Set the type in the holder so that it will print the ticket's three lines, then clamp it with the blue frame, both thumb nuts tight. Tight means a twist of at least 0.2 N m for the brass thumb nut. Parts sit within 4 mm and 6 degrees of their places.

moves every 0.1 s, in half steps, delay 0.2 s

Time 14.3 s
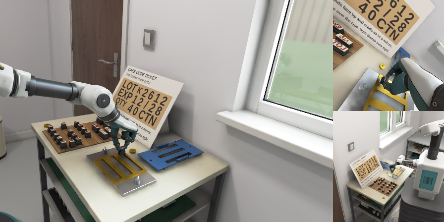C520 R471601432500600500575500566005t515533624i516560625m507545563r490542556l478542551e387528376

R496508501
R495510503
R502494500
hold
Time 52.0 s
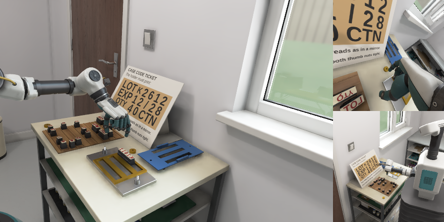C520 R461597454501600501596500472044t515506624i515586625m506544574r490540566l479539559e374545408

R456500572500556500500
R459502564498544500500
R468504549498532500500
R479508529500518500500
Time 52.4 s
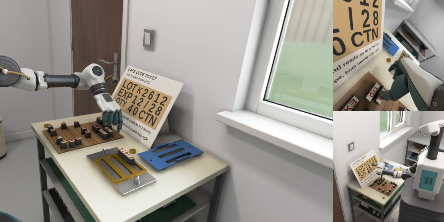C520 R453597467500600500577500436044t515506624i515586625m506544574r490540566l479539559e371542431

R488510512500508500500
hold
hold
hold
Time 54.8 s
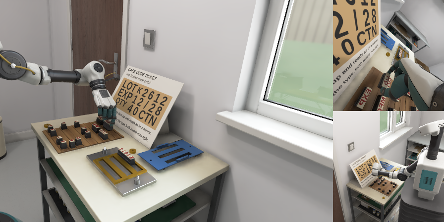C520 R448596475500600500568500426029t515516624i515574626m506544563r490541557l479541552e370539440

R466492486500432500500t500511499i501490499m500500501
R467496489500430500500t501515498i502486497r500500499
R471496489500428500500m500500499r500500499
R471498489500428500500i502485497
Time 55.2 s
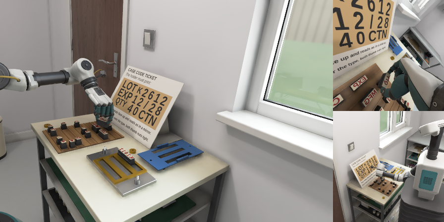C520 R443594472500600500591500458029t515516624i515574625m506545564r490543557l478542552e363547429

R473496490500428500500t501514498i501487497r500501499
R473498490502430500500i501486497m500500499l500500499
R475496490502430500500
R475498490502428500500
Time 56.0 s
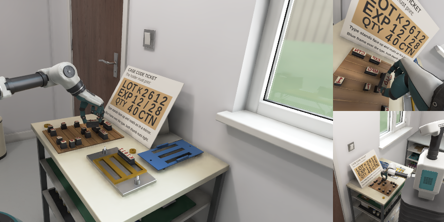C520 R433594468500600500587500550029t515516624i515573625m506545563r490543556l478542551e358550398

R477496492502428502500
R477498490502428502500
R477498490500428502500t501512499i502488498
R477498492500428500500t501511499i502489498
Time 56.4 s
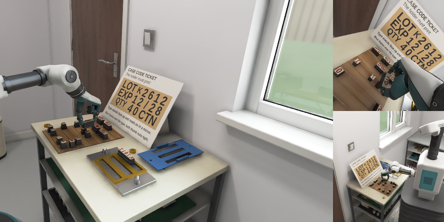C520 R429594467500600500554500584029t515516624i514574625m506545563r490543556l478542551e364546386

R475496492500428500500t500509499i501490498
R475498490500430502500i501491499
R475498490500428502500t500508499i501492499l501500501
R473498490500428502500m500500501
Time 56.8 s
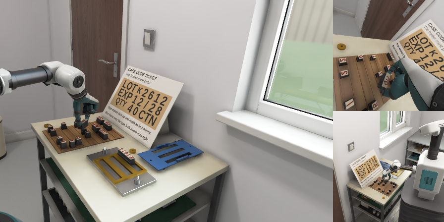C520 R424594465501600500510500600029t516515624i515574625m506545563r490543556l478542551e373539379

R471498489500428502500r500499501
R469498489500430502500
R468502487498432502500m500500501l500500501
R472516487498444502500
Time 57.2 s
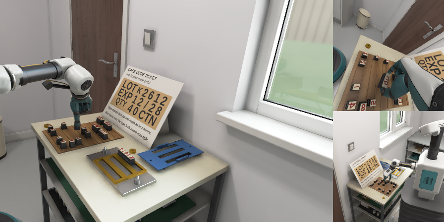C520 R419594463501600500463500593029t515516624i515574626m506545564r490543557l478542551e380536380

R481534493498464502500
R490544498500482502500
R494538499
R498522500
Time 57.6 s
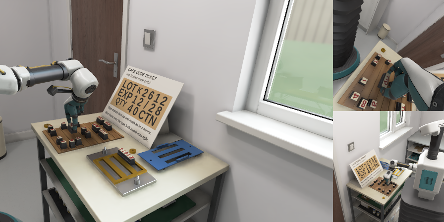C520 R415598461500600500435500576029t515516624i515574626m506545564r490542557l478542552e380538386

R498508500
hold
hold
hold
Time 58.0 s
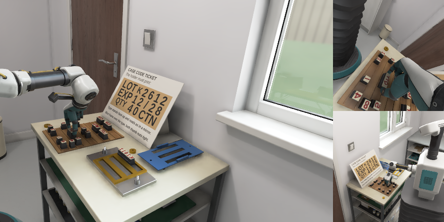C520 R414603461500600500434500575029t515516624i515574626m506545564r490542557l478542552e378540389

hold
R500498500
hold
hold
R500498502
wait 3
R497500504
R497502508500500498500
R494506509500502498500
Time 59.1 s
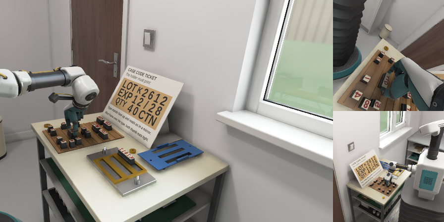C520 R415603461500600500434500575029t515516624i515574626m506545564r490542557l478542552e378540390

R494506509
R497508506
R500506502
hold
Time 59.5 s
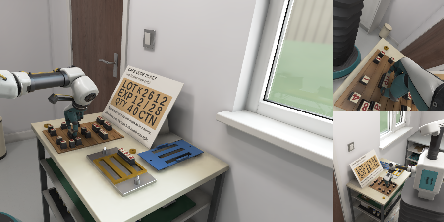C520 R414605462500600500435500576029t515516624i515574626m506545564r490542557l478542552e377541391

hold
R498500500t500506499i500494499
R498498500t500501500i500499500
Rt500498500i500502500
R500494500t500497500i500504500
R500486500t500494500i500508500m500500501r500500501l500500501
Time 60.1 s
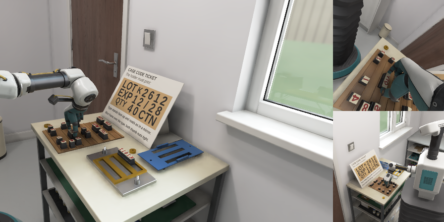C520 R414605462500600500435500576030t515515624i515575626m506545564r490542557l478542552e377541392

R498476500i500508500m500499505r500499504
R498474500t500498500i500505500m500499507l501497503
R498478502t500501500i500501500m500499507l500499503
R498486502m500500505r500500502l500499502
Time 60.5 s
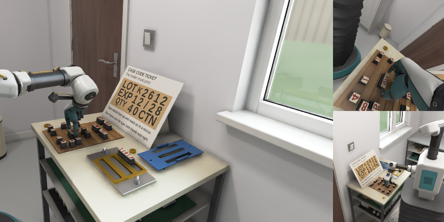C520 R414603462501600500435500576039t515509624i515583626m506544567r490542560l478541553e378540390

Rr500500502l500500502
Rr500500502
Rm500500501r500500502l501500502
Rr500500502
R502490500t500511500i500489500r500499503l501500503
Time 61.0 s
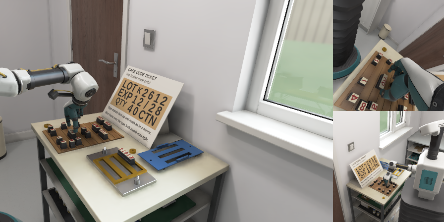C520 R414601462500600500435500576038t515511624i515583626m506544574r490541563l478540557e378540389

R506476503498502500500t500504500i500496500r500499502l500499502
R519470505500516500500t500503500i500497500
R535478510500538500500t500503500i500495500
R545490509500556500500t500503500
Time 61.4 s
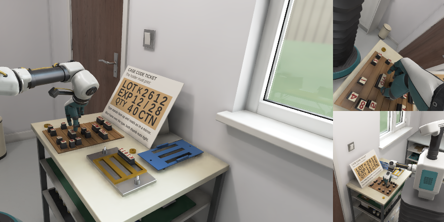C520 R415598462500600500436501577029t515517624i515577626m506544574r490540566l479539559e379539389

R545496509500566500500t500504500
R541498509500570500500t500501500
R537498510500572498500t500505499i501493498m500500499r500500499
R535498510500572498500t500503500i500499500m499500500r500500501
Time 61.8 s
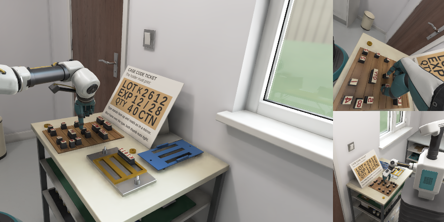C520 R424597464500600500468500595024t515519624i515572626m506544574r490540566l478539559e381537385

R535498510500572498500i500501500m500500501r500500501
R537500510500572498500m500500501
R537500510500572498500
R537500510500570498500
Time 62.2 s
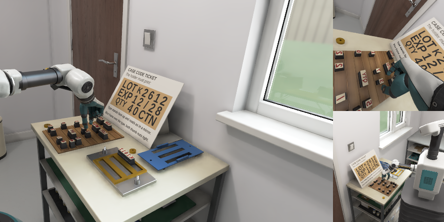C520 R431597465499600499515501599020t515522624i515571625m506544574r490540567l478539559e377538383

R539500510500568498500r500500499
R539502510498562498500
R537502510498552498500
R529506509498538500500
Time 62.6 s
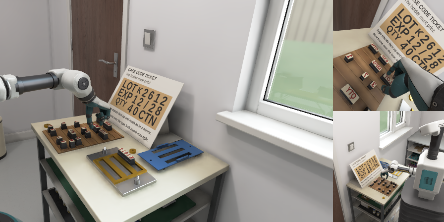C520 R439597467499600500557500582021t515522624i515571625m506544575r490540566l478539559e371543388

R519510507500524500500
R510510504
hold
R498500500
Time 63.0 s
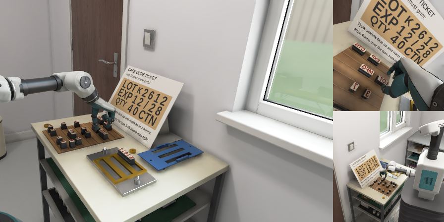C520 R444599468499600500574501567020t515522624i515571625m506544575r490540566l478539559e370546396

hold
hold
R498514500498502498500t500512500i501488500
R500528498
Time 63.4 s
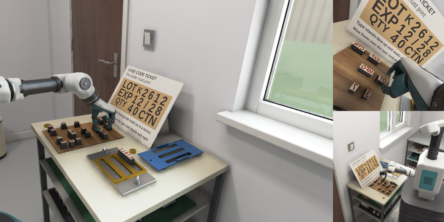C520 R444600468499600500575500566020t515522624i515571625m506544575r490540566l478539559e369546396

R498530498500502500500t500503499i500497499
R500514500t500507498i500493498m500500498r500500499l501501499
R498504502t500502499i500496499m500500499r500500501l501500500
R498498502t500508498i501490498m500500498r500500499l501500499
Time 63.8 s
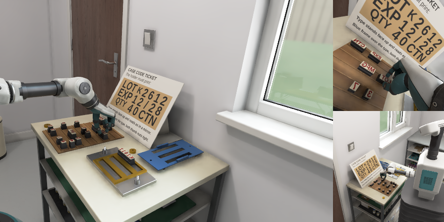C520 R445605468500600500575500566008t515531624i516563625m506544575r490540566l478539559e368547398

Rt501512497i502487497m500500497r500500497l500500497
R498498500t501514496i502486496l501500497
Rm500500497r500500497
Rm500500497r500500497l501501498
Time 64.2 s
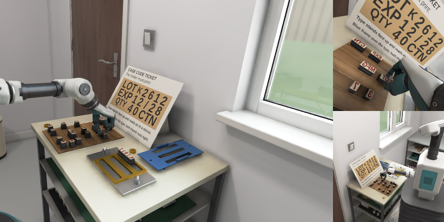C520 R445605468500600500575500566004t515533624i516560625m506544571r490540564l479539557e368547398

Rm500500497l500500498
R498490500m500500497r500500497l500500498
R498472500m500500497r500500497l500500498
R508454489
R523440469i502487495m500500497r500501498l500501498
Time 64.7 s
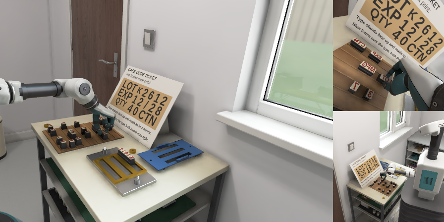C520 R445605468500600500575500566004t515533624i516560625m506544568r490540560l479539554e368547398

R544446442
R560466421
R570486408m500501498r499501499l500501499
R573494405
